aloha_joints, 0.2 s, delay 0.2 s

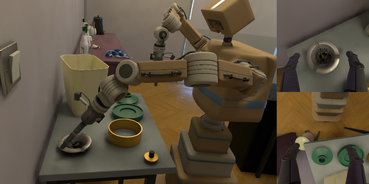R joints 134 2 -104 99 -70 38 99, 341 -60 141, 0 0 -100, 0 100 0, 126, tips 0 -74 146, 0 74 147. L joints 114 38 -128 64 -39 15 -158, 640 384 60, 54 -13 -83, -24 -97 0, 126, tips 0 75 146, 0 -74 147. Torso joints 376. Base. Camera 459 1015 503, -3 -92 -38, -99 -1 10
[1.982, 0.661, -2.236, 1.113, -0.680, 0.262, -2.750, 1.00, 0.000, 0.075, 0.146, 0.000, -0.074, 0.147, 2.346, 0.032, -1.816, 1.730, -1.228, 0.663, 1.726, 1.00, 0.000, -0.074, 0.146, 0.000, 0.074, 0.147, 0.376, 0.000, 0.000, 0.000]

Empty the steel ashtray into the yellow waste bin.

[1.962, 0.657, -2.235, 1.106, -0.666, 0.256, -2.750, 1.00, 0.000, 0.075, 0.146, 0.000, -0.074, 0.147, 2.346, 0.031, -1.817, 1.730, -1.228, 0.664, 1.726, 1.00, 0.000, -0.074, 0.146, 0.000, 0.074, 0.147, 0.376, 0.000, 0.000, -0.001]
